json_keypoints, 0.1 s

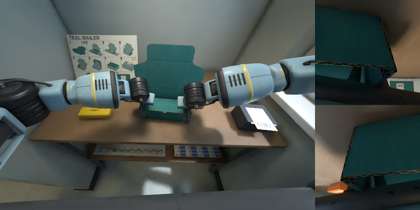R 566 -179 25, 47 -18 -87, 16 98 -11, 23. L 610 55 25, 50 1 -86, 18 98 12, 23. Base. Head -2 49. Camera 206 -3 455, 66 -3 -75, -4 -100 0
{"right": {"points": [509.7, -157.7, 128.5, 562.2, -200.1, 27.1, 569.2, -158.3, 22.2]}, "left": {"points": [550.0, 53.6, 128.9, 614.3, 76.4, 27.8, 606.4, 34.5, 22.6]}, "base": [0.0, 0.0, 0.000], "head": [-0.039, 0.849]}

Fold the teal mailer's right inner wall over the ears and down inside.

{"right": {"points": [510.5, -155.9, 108.9, 562.9, -200.8, 8.6, 570.2, -161.2, 3.0]}, "left": {"points": [550.6, 52.4, 108.7, 615.0, 77.1, 8.4, 607.8, 37.2, 2.3]}, "head": [-0.038, 0.849]}
